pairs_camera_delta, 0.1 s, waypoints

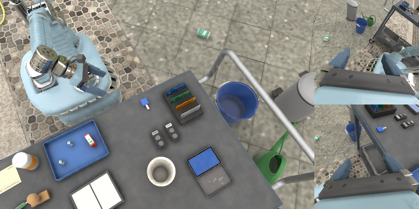R -221 -85 892, 74 30 60, 15 80 -59, 94. L -358 -821 1187, 63 72 29, -56 68 -48, 94. Camera 1640, 1 -38 -93

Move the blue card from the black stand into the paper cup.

noop
